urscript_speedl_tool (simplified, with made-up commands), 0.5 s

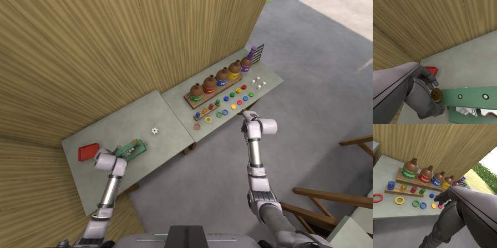R 350 734 299, 0 100 0, 0 0 100, 96, tips 15 -12 123, 26 105 124, 5 106 125, -16 106 122, -40 102 103. L -463 793 101, 0 100 0, 91 0 -42, 42, tips 15 -18 124, 23 -75 126, 5 -75 125, -13 -75 122, -34 -76 110. Base. Camera 954, 0 93 36, 100 0 0

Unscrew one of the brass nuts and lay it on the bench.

right: speedl(in_tool([0.000, 0.000, 0.000, 0.00, 0.00, 0.00]), a=5)
right: rq_move(0)
right: set_thumb([0.000, 0.000, 0.000])
right: set_index([0.000, 0.000, 0.000])
right: set_middle([0.000, 0.000, 0.000])
right: set_ring([0.000, 0.000, 0.000])
right: set_little([0.000, 0.000, 0.000])
left: speedl(in_tool([-0.001, 0.003, -0.002, 0.00, 0.00, 0.00]), a=5)
left: rq_move(201)
left: set_thumb([0.000, -0.025, 0.000])
left: set_index([-0.003, 0.021, -0.001])
left: set_middle([0.000, 0.019, 0.000])
left: set_ring([0.001, 0.020, 0.000])
left: set_little([0.005, 0.021, 0.000])
set_base([0.000, 0.000, 0.000])
